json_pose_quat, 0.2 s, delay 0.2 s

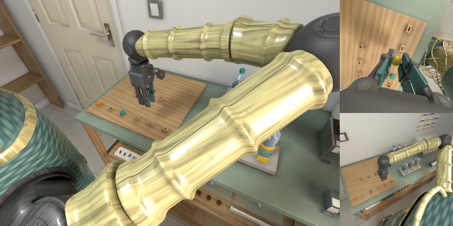R 518 5 139, 1 0 -100, -99 -14 -1, 21. Camera 120 -429 627, 56 45 -70, 59 -81 -5
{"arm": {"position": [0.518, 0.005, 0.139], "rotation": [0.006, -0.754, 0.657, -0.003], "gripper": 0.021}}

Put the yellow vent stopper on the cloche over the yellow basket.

{"arm": {"position": [0.541, -0.092, 0.165], "rotation": [0.003, -0.754, 0.657, -0.005], "gripper": 0.017}}
